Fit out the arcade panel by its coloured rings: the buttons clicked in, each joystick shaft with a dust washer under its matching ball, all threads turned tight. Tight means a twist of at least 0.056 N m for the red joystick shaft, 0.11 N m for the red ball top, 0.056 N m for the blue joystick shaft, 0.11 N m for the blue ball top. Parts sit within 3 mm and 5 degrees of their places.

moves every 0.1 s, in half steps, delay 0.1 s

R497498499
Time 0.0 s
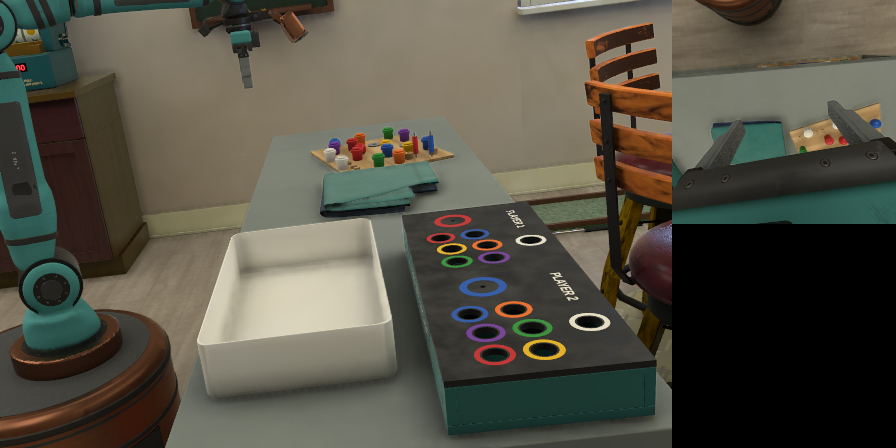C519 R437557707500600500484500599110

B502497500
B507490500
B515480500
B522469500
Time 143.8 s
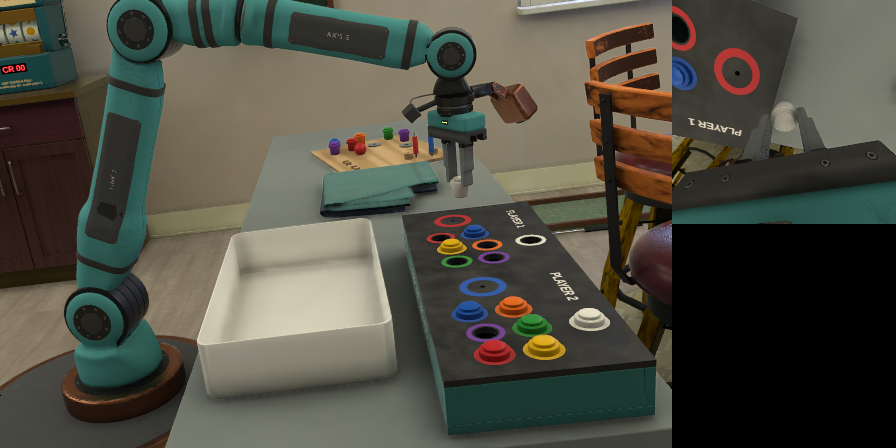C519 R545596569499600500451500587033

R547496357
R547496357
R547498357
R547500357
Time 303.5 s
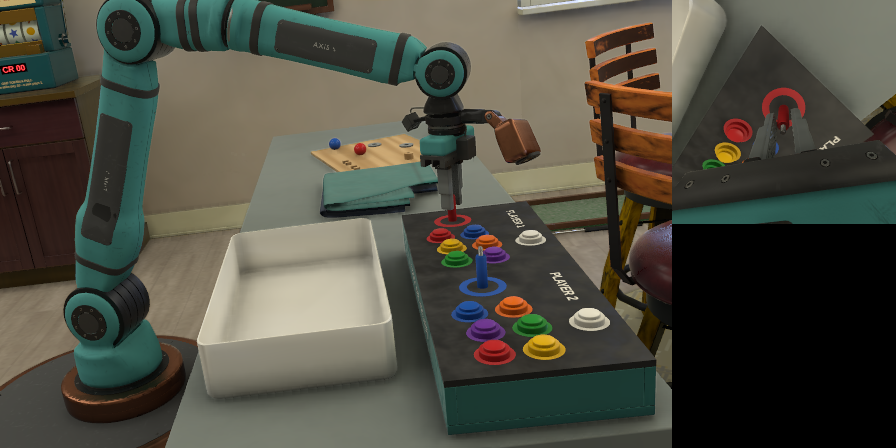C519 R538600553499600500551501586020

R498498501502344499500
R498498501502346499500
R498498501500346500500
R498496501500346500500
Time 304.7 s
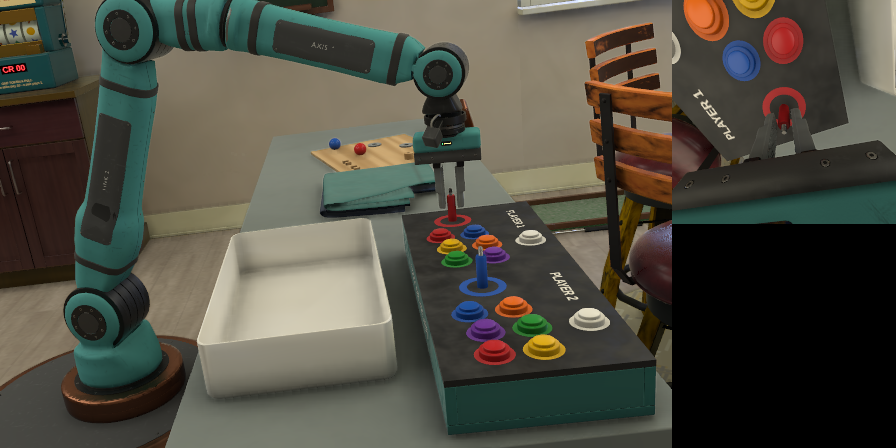C519 R537600553500600500401500516014

R498496501500502500500
R498496501500508500500
R498496501500548500500
R498496501500592500500
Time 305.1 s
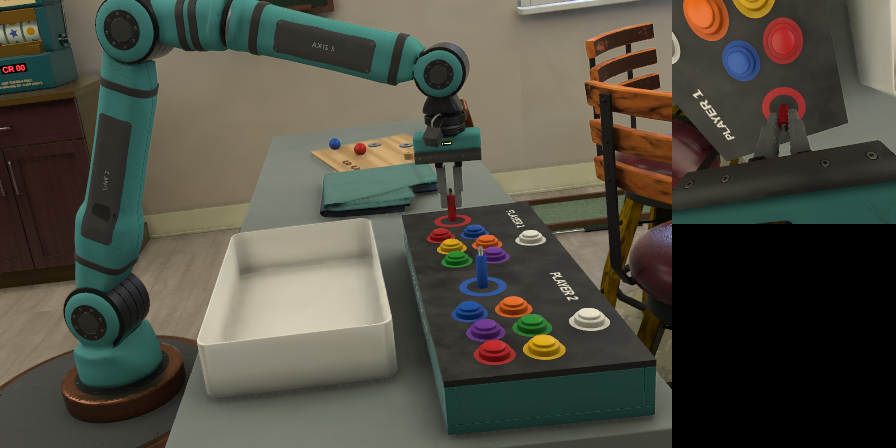C519 R537600553500600500401500517013

R498496501500630500500
R498496501500646500500
R498496501500652500500
R497496502500654500500
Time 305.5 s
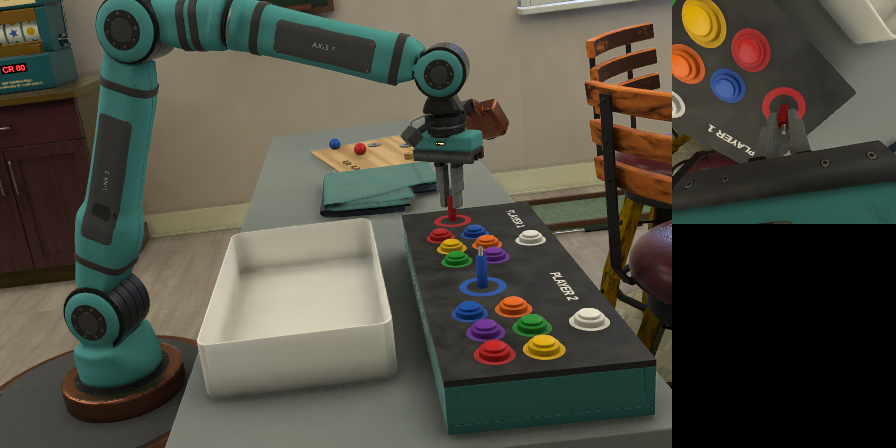C519 R538600553500600500426500567013

R497496502500654500500
R497496502500654500500
R497496502498654501500
R497496502498654501500
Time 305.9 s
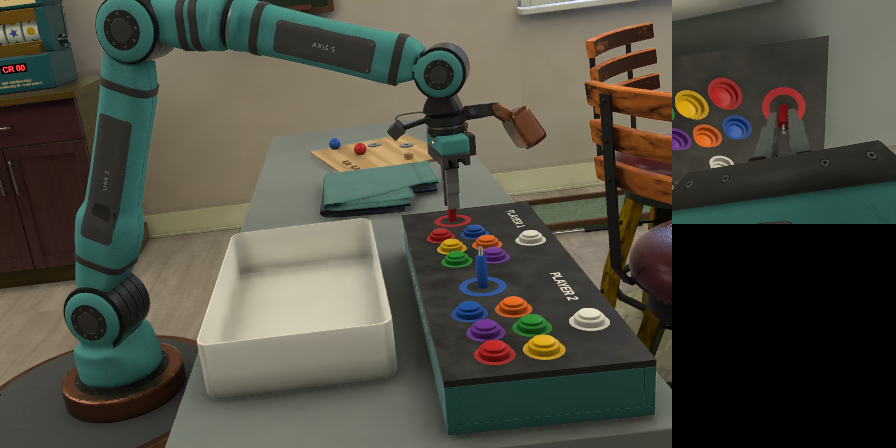C519 R538600553500600500500500600013

R497496502498654501500
R497496502500654500500
R497496502500654500500
R497496502500654500500
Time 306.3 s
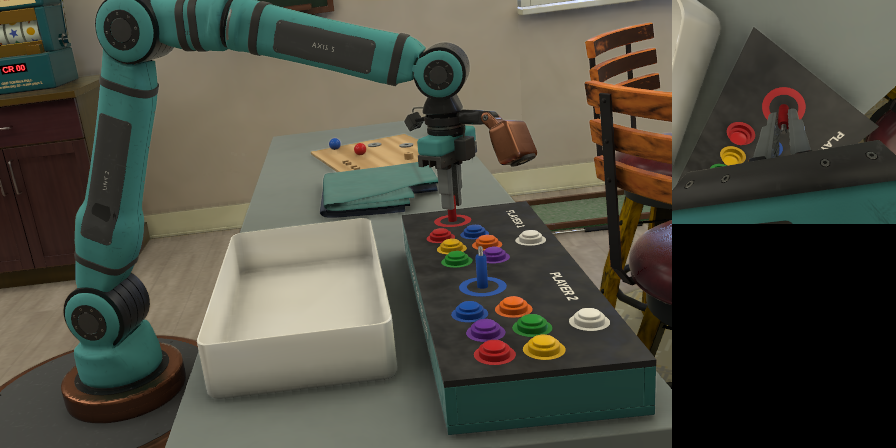C519 R538600553500600500574500567013

R498496504498654501500
R498496504500654500500
R498496504500654500500
R498496504500654500500
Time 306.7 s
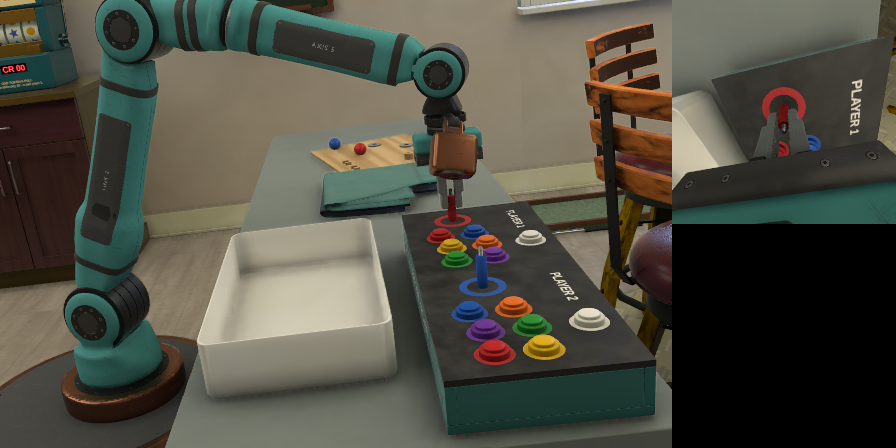C519 R537600553500600500599500490013

R499496503500654500500
R499496503500654500500
R499496503500654500500
R499494503500648500500
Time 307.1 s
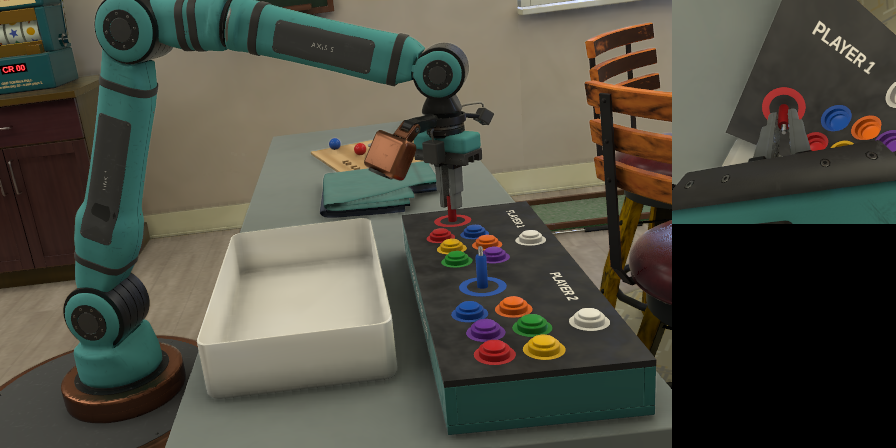C519 R537600553500600500559500420013

R497494502500610500500
hold
R497496502500528500500
hold
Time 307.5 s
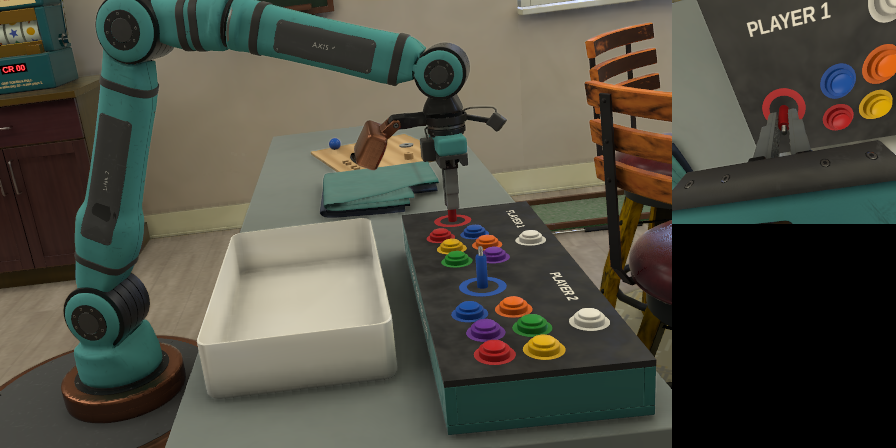C519 R538600553500600500502500400013

R497496502500504500500
hold
R497496502500500500510
R497496502500500500507
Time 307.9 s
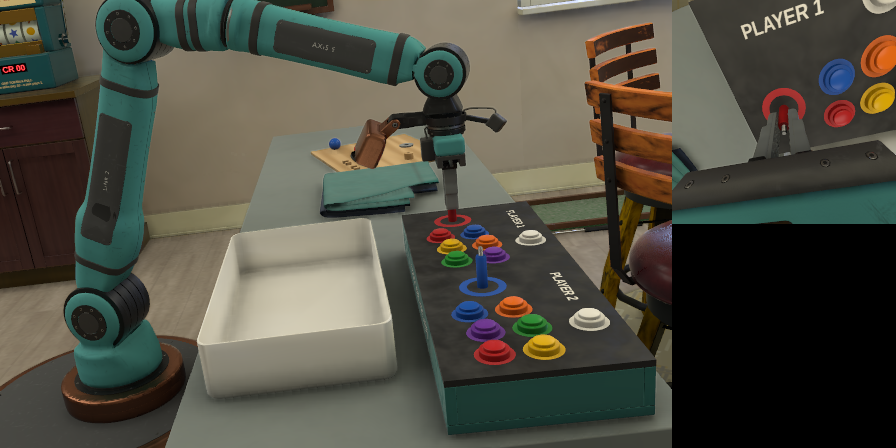C519 R538600553500600500495500400013

hold
R498496501
R498498501500492500500
R498496501500454500500
R498496501500408500500
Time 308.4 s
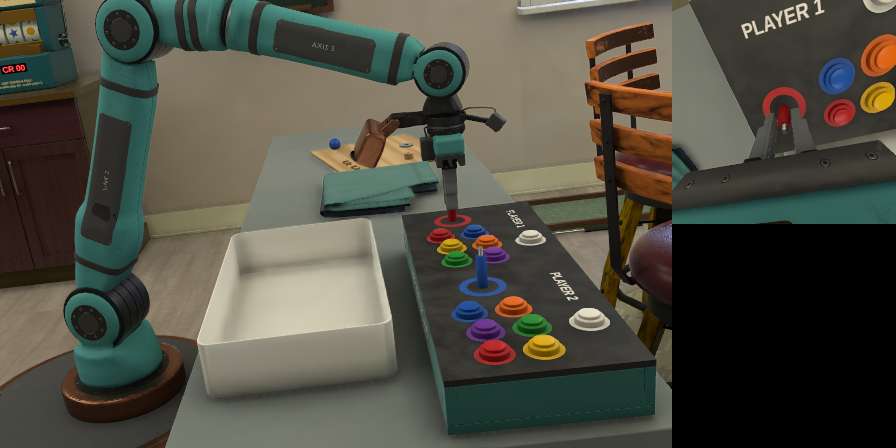C519 R537600553500600500496500400020

R498496501500372500500
R498498501500354500500
R498498501500348500500
R498498501500346500500
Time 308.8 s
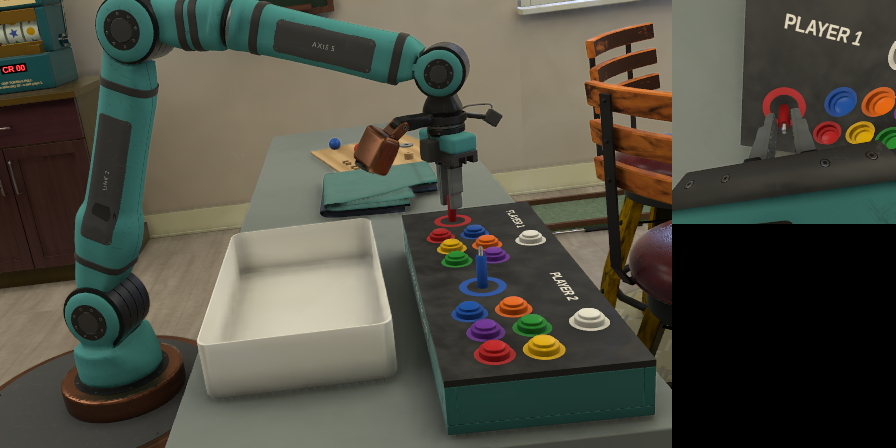C519 R537600553500600500549500413020

R498496501500346500500
R498496501500346500500
R498496501500346500500
R497496502500352500500
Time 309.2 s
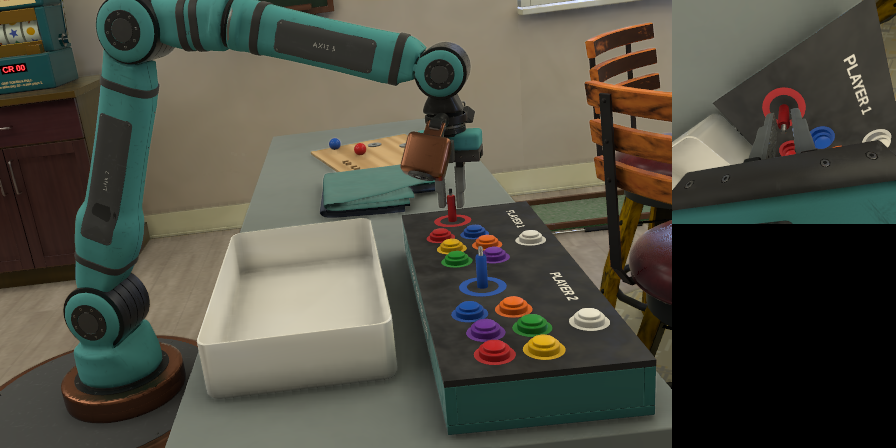C519 R537600553499600500598501478020

R497498502501392497500
R497498502501438497500
hold
R498496501500492500480
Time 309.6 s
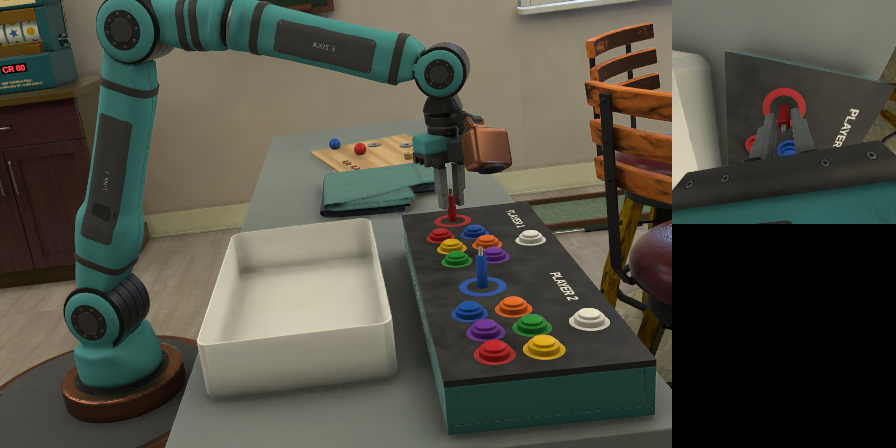C519 R537600553499600500591500542020

R498496501500498500500
hold
hold
R498496501500508500500
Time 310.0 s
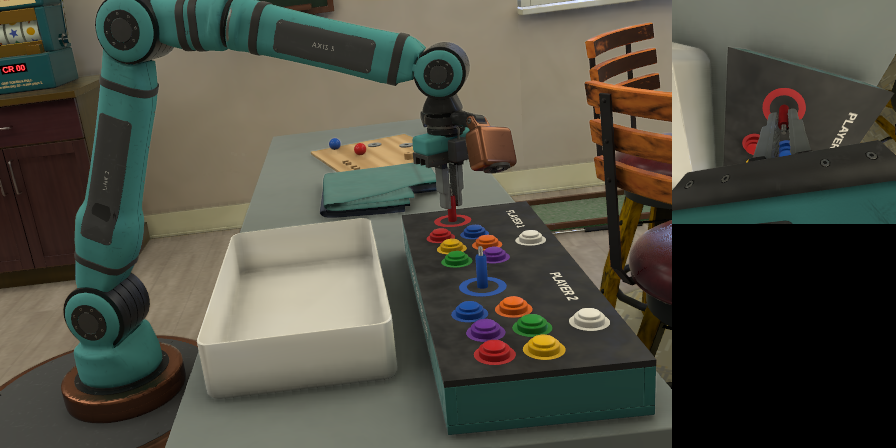C519 R537600553500600500589500545013

R498496501500548500500
R498496501500592500500
R498496501500632500500
R498496501498648501500
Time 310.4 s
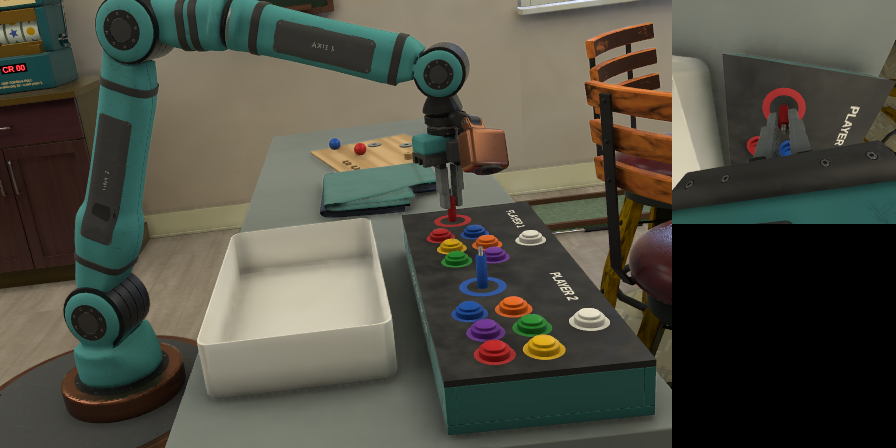C519 R537600553500600500596500529014

R498496501498654501500
R498496501498656501500
R498496501500656500500
R498498501500656500500
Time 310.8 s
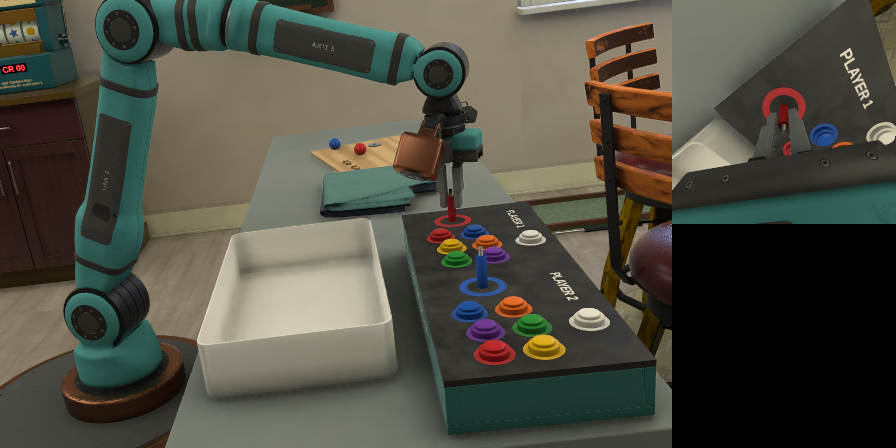C519 R537600553500600500587500451014

R498498501500656500500
R498498501500648500500
R499498503500610500500
R498498501500564500500
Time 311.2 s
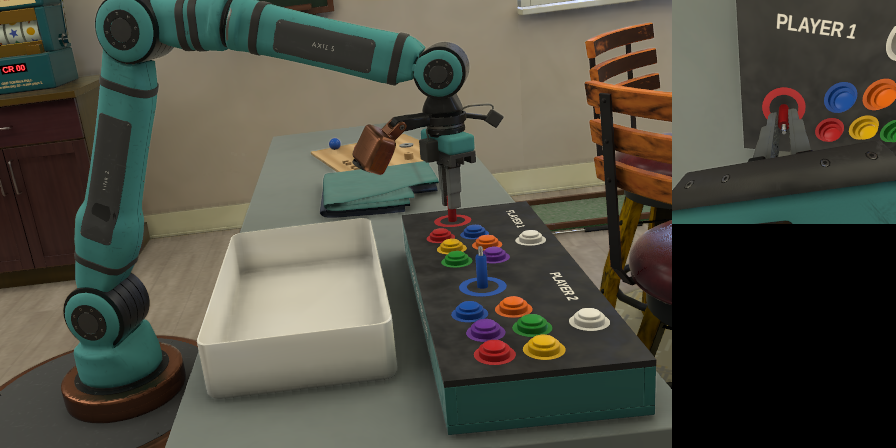C519 R537600553500600500523500403014

R497498502500528500500
hold
hold
hold
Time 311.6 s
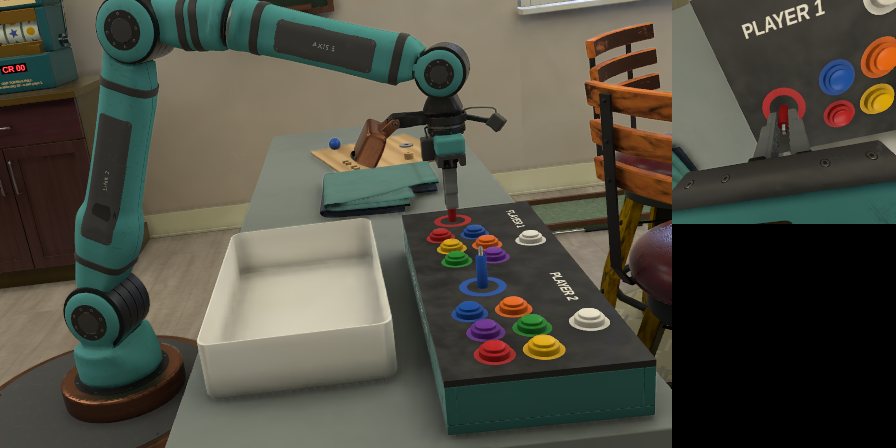C519 R537600553499600500496500400013

R497498502500502500512
hold
R498496501
hold
